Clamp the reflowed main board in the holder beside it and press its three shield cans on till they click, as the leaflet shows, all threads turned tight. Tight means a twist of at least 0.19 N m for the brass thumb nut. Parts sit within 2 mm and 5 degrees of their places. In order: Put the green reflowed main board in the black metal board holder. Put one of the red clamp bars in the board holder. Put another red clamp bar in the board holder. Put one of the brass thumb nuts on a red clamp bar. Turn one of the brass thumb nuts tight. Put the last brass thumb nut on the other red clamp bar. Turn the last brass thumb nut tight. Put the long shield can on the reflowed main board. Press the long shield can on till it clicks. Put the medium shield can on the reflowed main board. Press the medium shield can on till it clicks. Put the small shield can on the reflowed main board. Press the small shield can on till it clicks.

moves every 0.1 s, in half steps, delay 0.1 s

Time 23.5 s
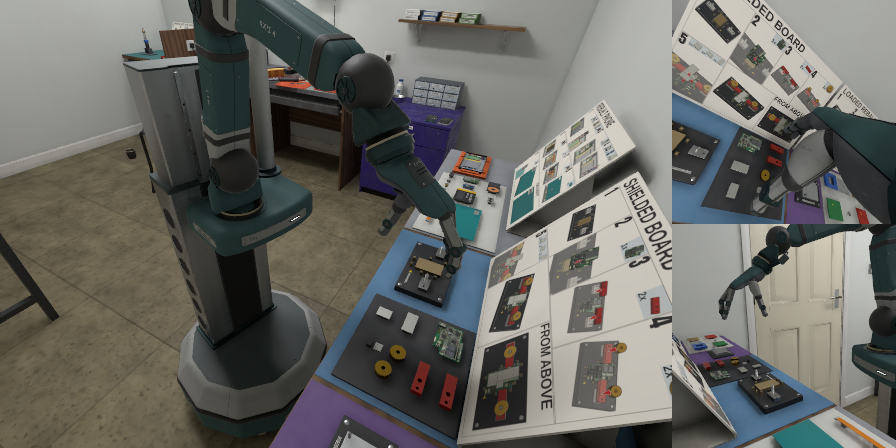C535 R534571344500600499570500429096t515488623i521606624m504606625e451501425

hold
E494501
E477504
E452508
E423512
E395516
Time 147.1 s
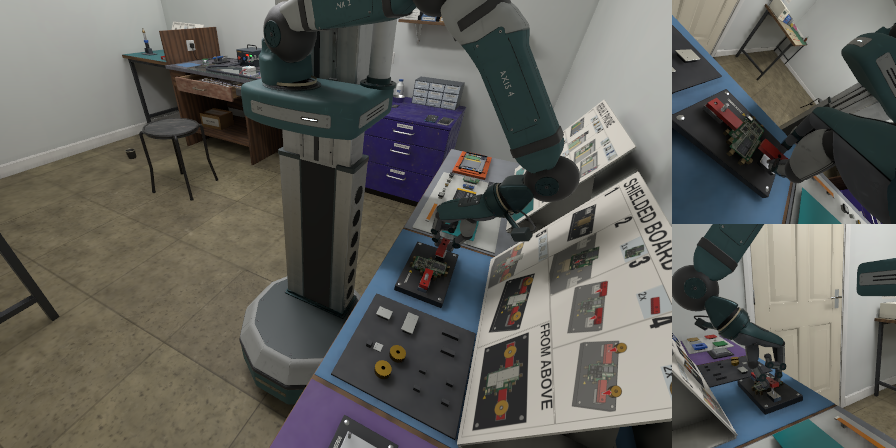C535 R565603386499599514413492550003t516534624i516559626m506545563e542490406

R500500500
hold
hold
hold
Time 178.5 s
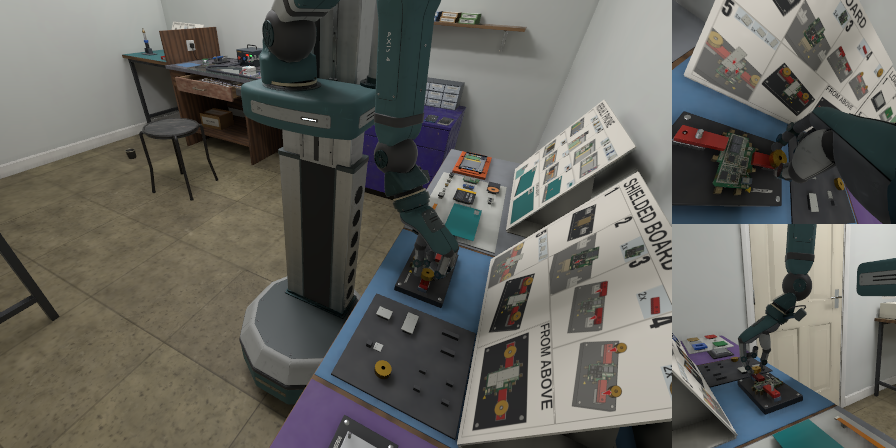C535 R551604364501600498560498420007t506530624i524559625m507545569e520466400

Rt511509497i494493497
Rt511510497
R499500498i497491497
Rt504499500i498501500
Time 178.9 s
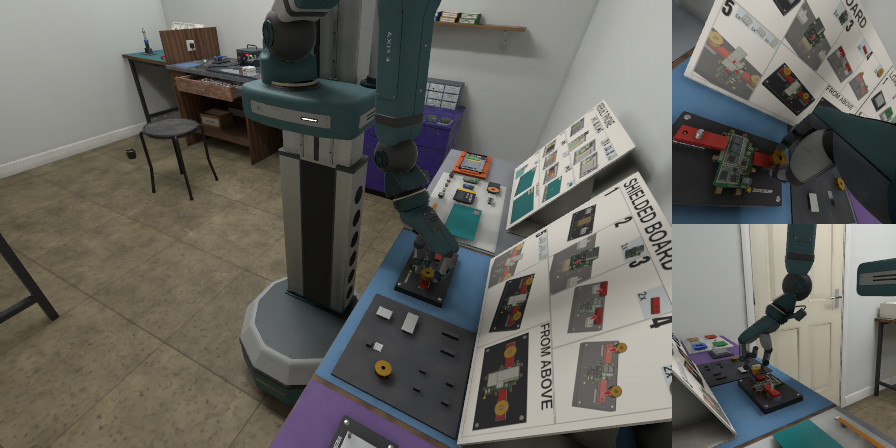C535 R551604364501600498560498420011t513528625i516562625m507545569e520466400

Rt502496500i499505500
Rt500496500i500505500
Rt496498500i504503500
Rt490501500i510499500
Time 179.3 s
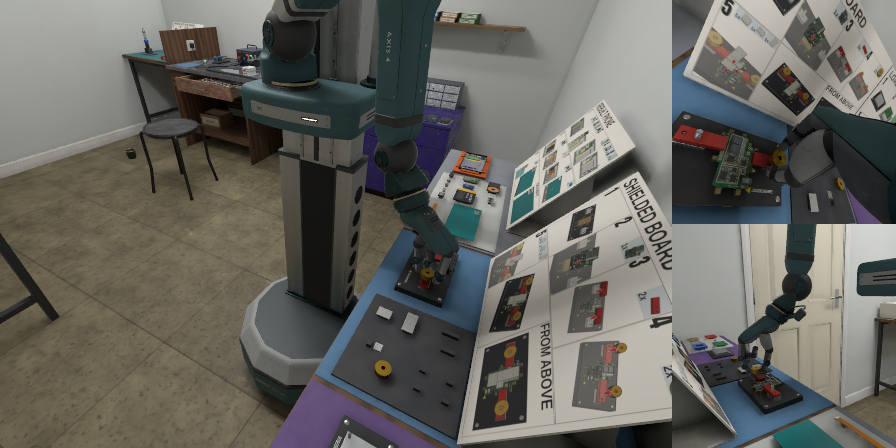C535 R551604364501600498560498420017t514524625i516566625m507545569e520466400

Rt486505500i514495500
Rt487508500i512493500
Rt494509499i505492499
Rt503510499i498491498
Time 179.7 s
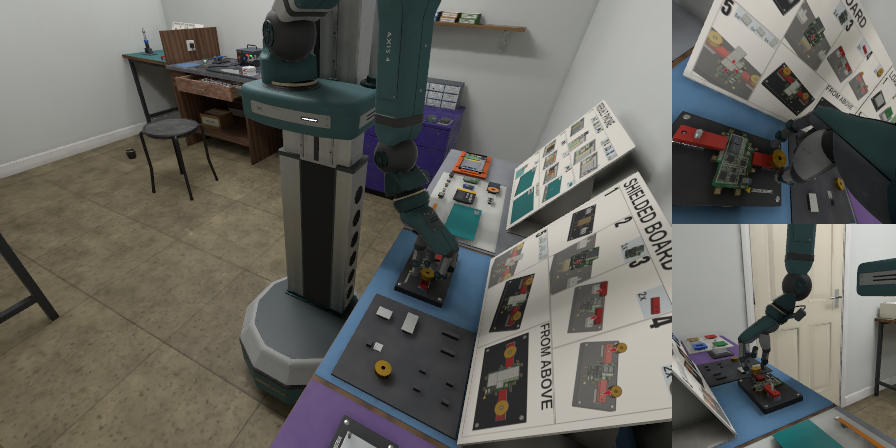C535 R551604364501600498560498420007t499530625i531560625m507545569e520466400

Rt509511499i494489498
Rt510507500i494492498
hold
Rt509506499i495494497
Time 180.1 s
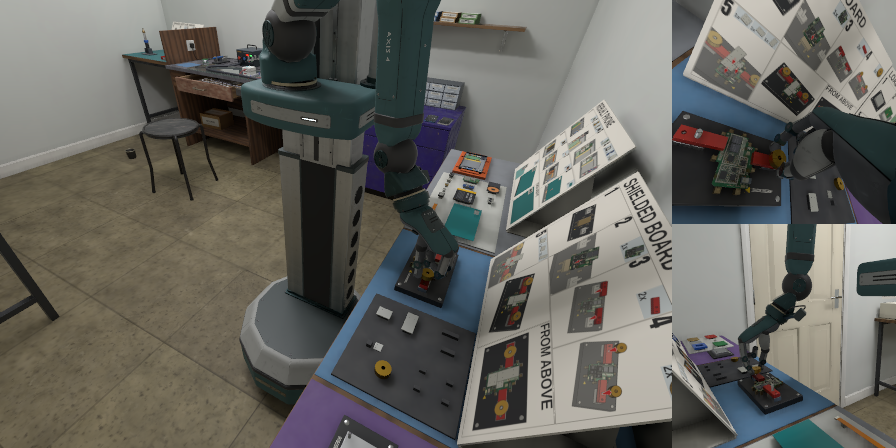C535 R551604364501600498560498420003t502533625i527556625m507545569e520465400

Rt510506498i495494497
Rt511506498i494494497
Rt511507498i494494497
Rt512508498i495493497
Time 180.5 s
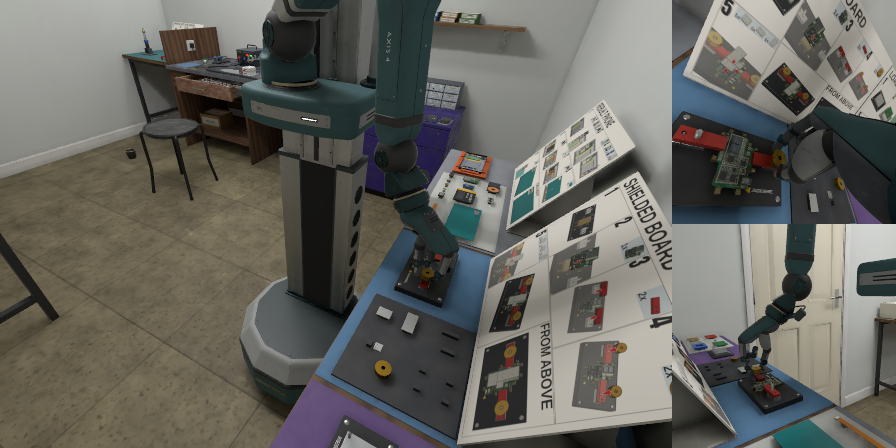C535 R551604364501600498560498420008t506529624i522560626m507545569e520466400

Rt511510497i496492497
Rt510511497i497491497
Rt505500500i497501500
Rt503498500i498504500
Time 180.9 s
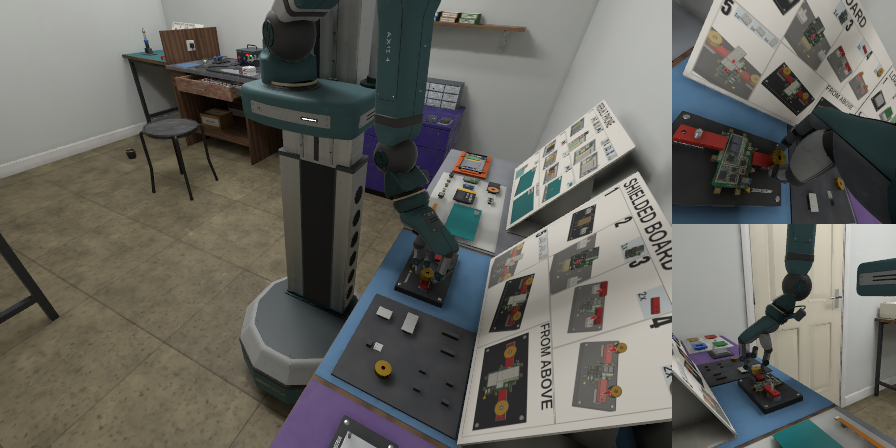C535 R551604364501600498560498420011t513528625i517562625m507545569e520466400

Rt502496500i499505500
Rt499497500i502504500
Rt493499500i508501500
Rt487504500i513497500
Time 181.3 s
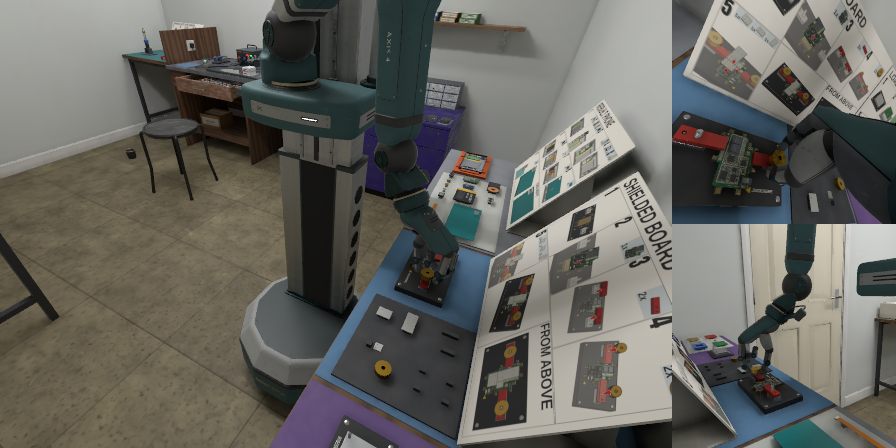C535 R551604364501600498560498420017t514524625i517567626m507545569e520466400

Rt486507500i513493500
Rt491508499i507492499
Rt499509499i500491499
Rt506511499i495490498
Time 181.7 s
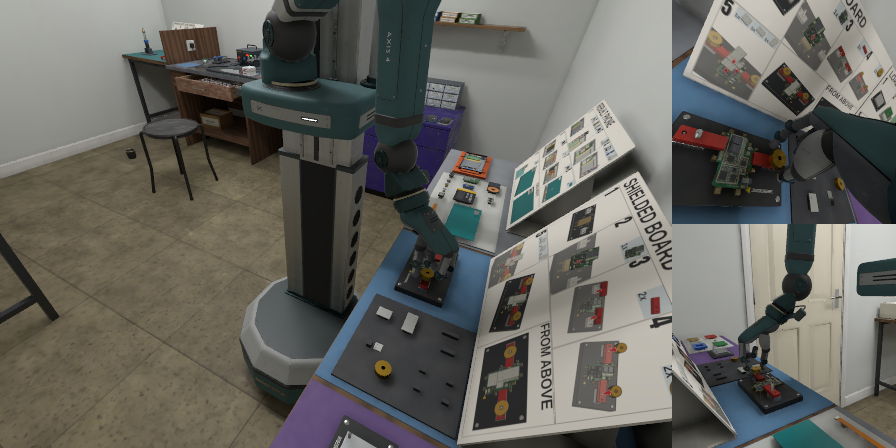C535 R551604364501600498560498420005t500532624i530558625m507545569e520466400

Rt509511499i494490497
Rt509506500i495493498
Rt510506500
R500500500t510506499i495494497
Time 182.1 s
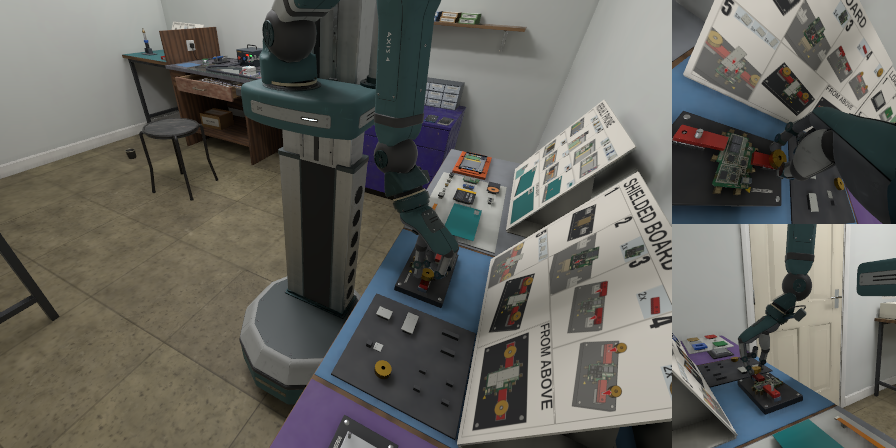C535 R551604364501600498560498420003t502533625i527557626m507545569e520466400

Rt511506498i495494497
Rt511507498i494494497
Rt512508498i494493497
Rt511509498i494492497
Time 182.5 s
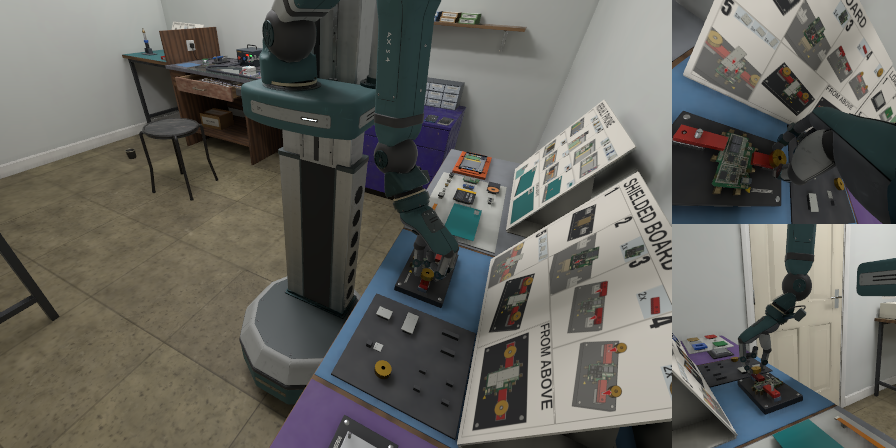C535 R551604364501600498560498420008t506530624i522560626m507545569e520466400

Rt510510497
Rt509511497i498491497
Rt504499500i498502500
Rt502496500i499505500
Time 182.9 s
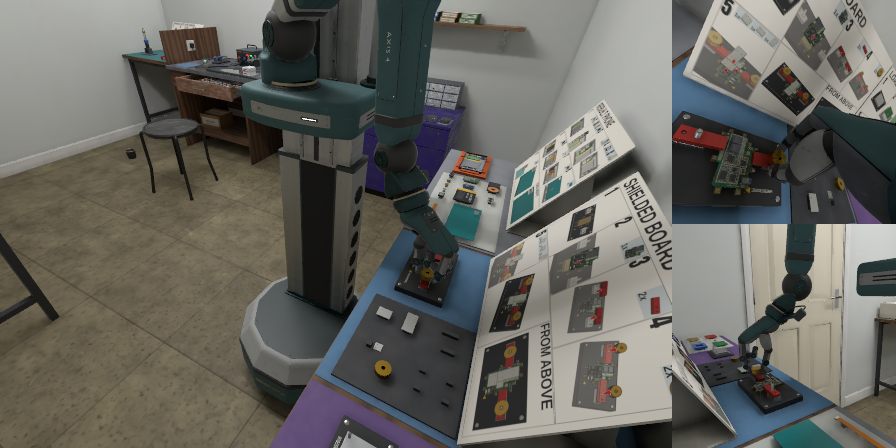C535 R551604364501600498560498420011t513528625i516562626m507545569e520466400

Ri500505500
Rt495498500i505503500
Rt489502500i511499500
Rt486506500i514494500
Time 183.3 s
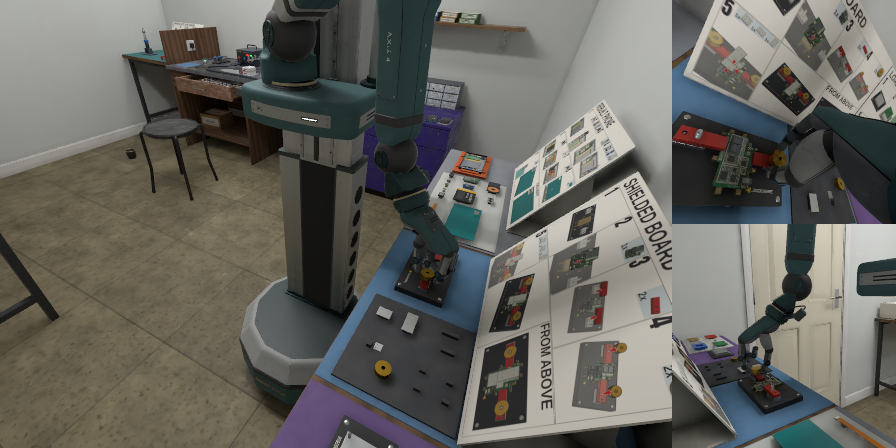C535 R551604364501600498560498420017t512524625i518567626m507545569e520466400

Rt489508499i511492499
Rt496508499i503492499
Rt504510499i497491498
Rt508511499i493489497
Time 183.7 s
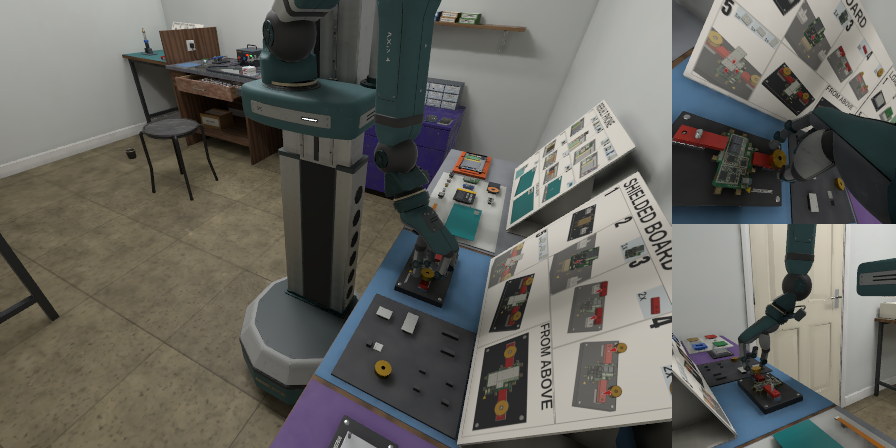C535 R551604364501600498560498420003t500533624i529557625m507545569e520466400

Rt510507500i495492498
R500500500i495493498
Rt510506499i496494498
Rt510507498i495494497
Rt511507498i494494497
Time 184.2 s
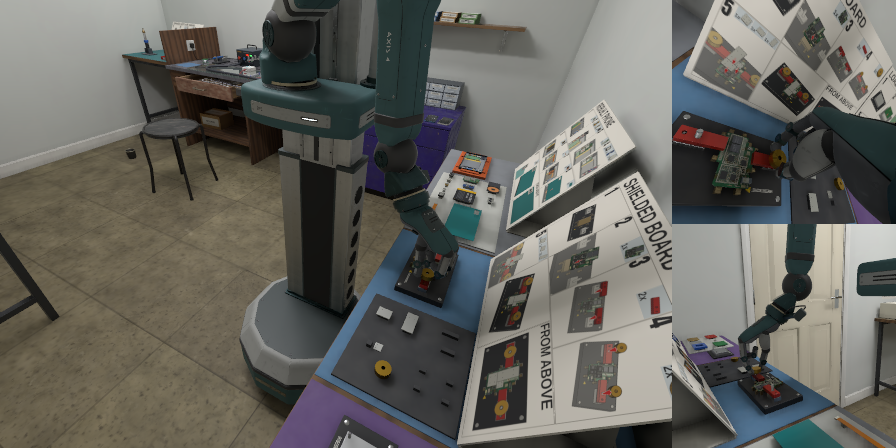C535 R551604364501600498560498420004t503532625i527557626m507545569e520466400

Rt512508498i494493497
Rt512509498i494493497
Rt511510497i495492497
Rt509511497
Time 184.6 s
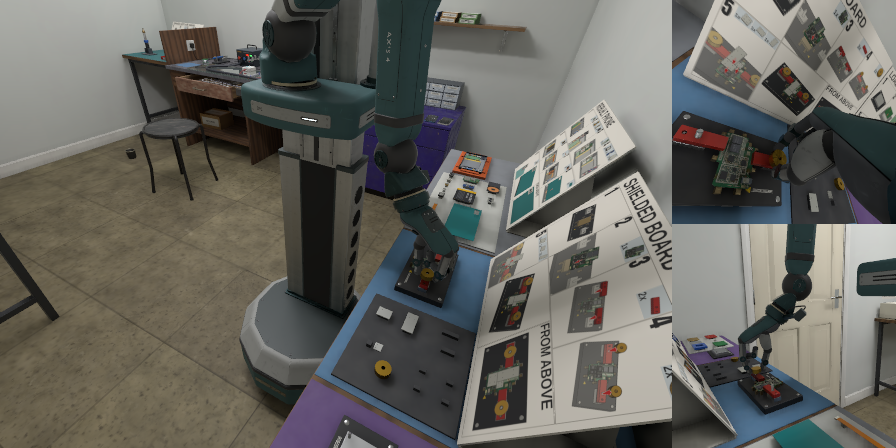C535 R551604364501600498560498420010t509529625i520561626m507545569e520466400

Rt504500500i497501500
Rt502497500i499504500
Rt501496500i499505500
Rt498497500i503503500
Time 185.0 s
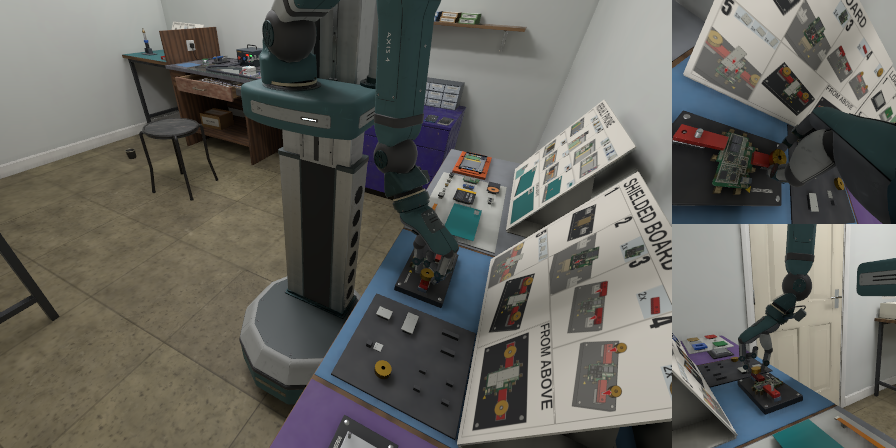C535 R551604364501600498560498420013t514526625i515564626m507545569e520466400

Rt492500500i509500500
Rt486504500i513496500
Rt486507500i513493500
Rt493508499i507493499
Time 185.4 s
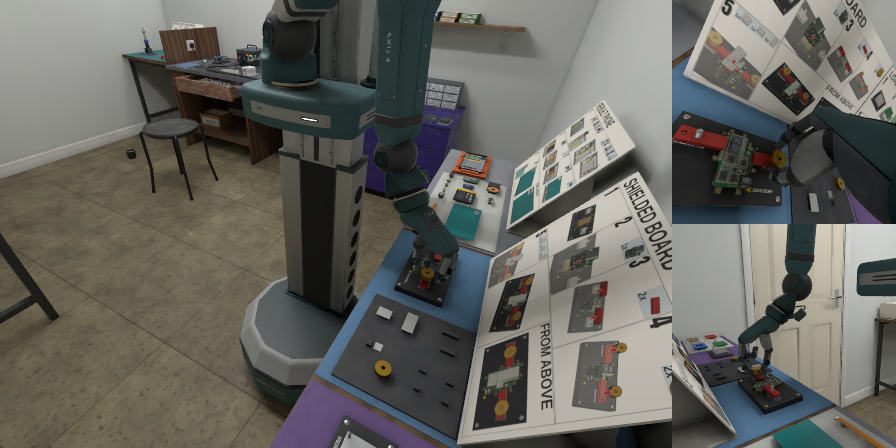C535 R551604364501600498560498420014t504526625i526564626m507545569e520466400

Rt501510499i499491498
Rt508511499i494489498
Rt509510499i494490498
Rt509506500i495493498
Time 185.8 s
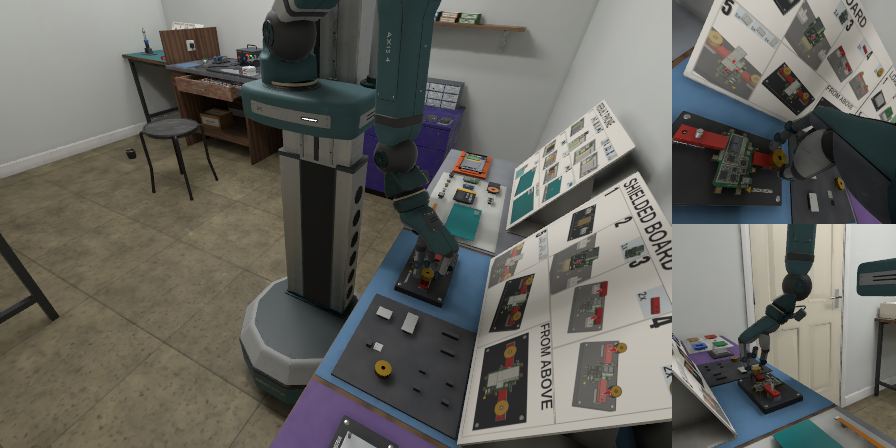C535 R551604364501600498560498420002t501533624i529556625m507545569e520466400

Rt509506499i495494497
Rt510506499i495494497
Rt511507498i495494497
Rt511507498i494494497
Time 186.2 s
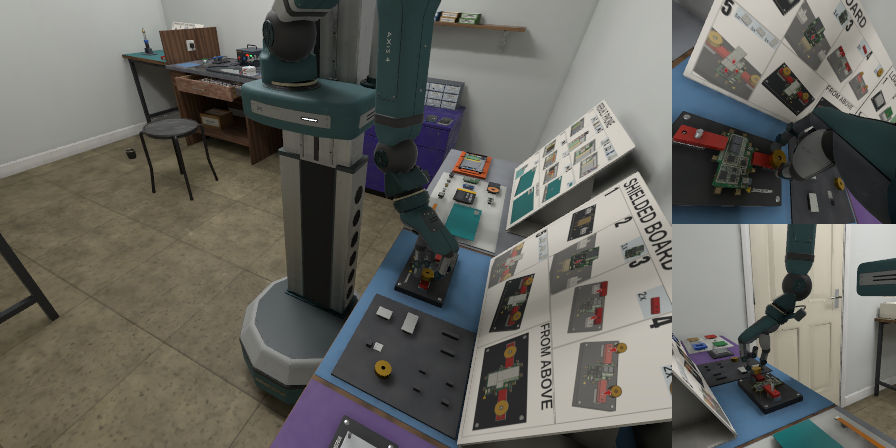C535 R551604364501600498560498420005t503532625i526558626m507545569e520466400

Rt512508498i494493497
Rt511509497i494492497
Rt510510497
hold
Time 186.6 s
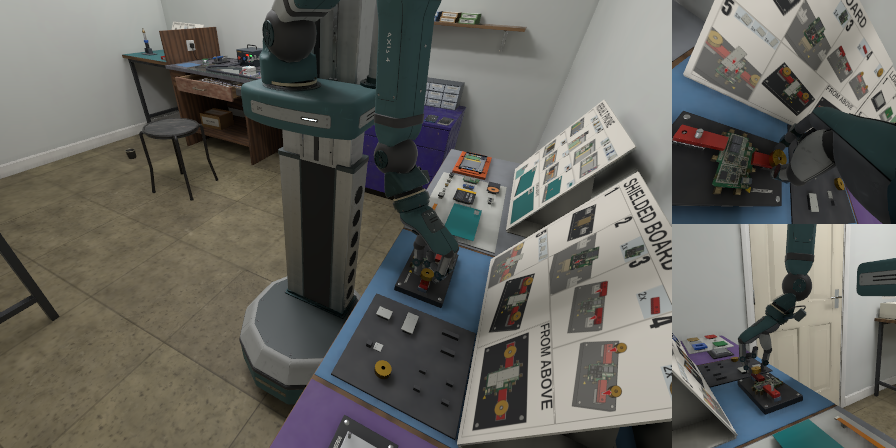C535 R551604364501600498560498420011t511528625i517562626m507545569e520466400

Rt503498500i499503500
Rt501496500i499505500
Rt499496500i501505500
Rt494499500i506502500
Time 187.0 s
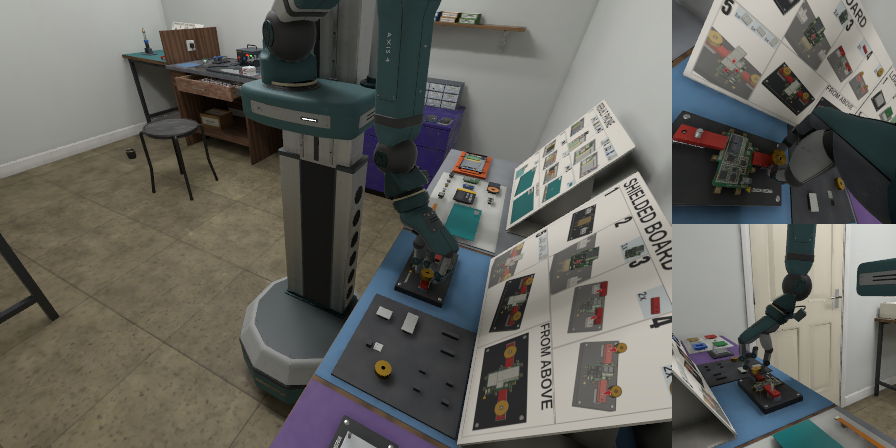C535 R551604364501600498560498420015t514525625i516565626m507545569e520466400

Rt488503500i512498500
Rt486507500i514494500
Rt490508500i509492500
Rt498509500i502492499
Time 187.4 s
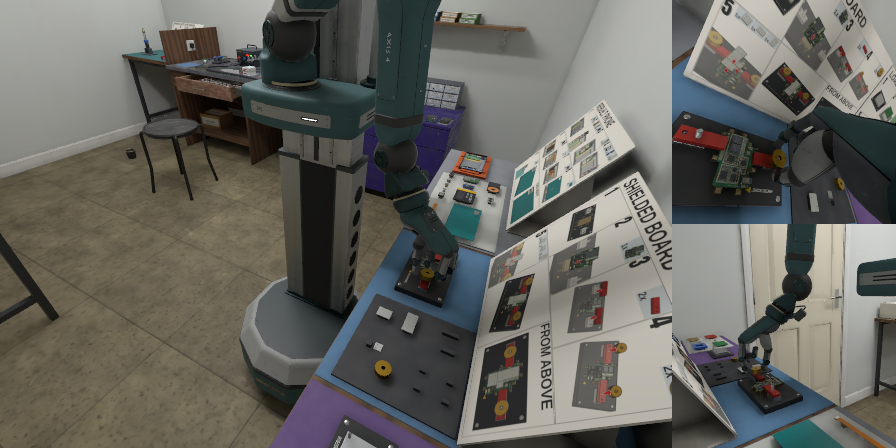C535 R551604364501600498560498420013t503526625i527564626m507545569e520466400

Rt506510499i496490498
Rt509511499i494489497
Rt509506499i495493498
Rt509506499
